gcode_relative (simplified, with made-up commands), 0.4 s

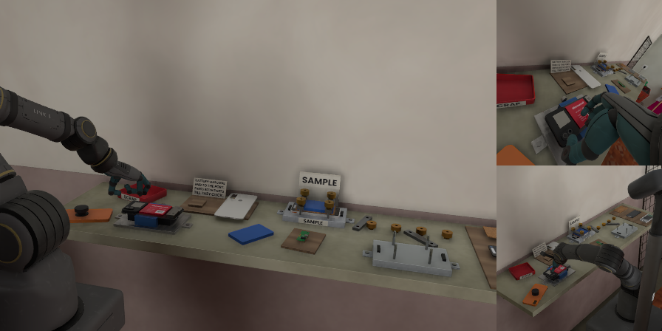R 479 47 73, 28 18 -94, 39 -92 -6, 24, tips 13 15 91, 13 66 92, 5 37 62. Base. Camera -526 -501 512, 93 23 -30, 24 -97 2

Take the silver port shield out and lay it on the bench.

G91 G1 X4.8 Y-63.8 Z-1.6 A-3.6 B5.8 C-13.3 S18.8
M100 (thumb) -0.7 -0.8 -0.3
M100 (index) -0.7 -3.2 -0.3
M100 (middle) 0.0 0.0 0.9
